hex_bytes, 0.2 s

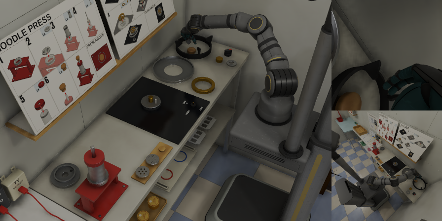R 125 1092 1687, 34 89 30, -67 1 74, 54, tips 12 6 105, 18 73 106, 4 73 105. Base. Camera 1186, 0 69 73, 100 0 0

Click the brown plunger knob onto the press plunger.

88B7F585E7F38007E6534800800800800800800800800800800800800
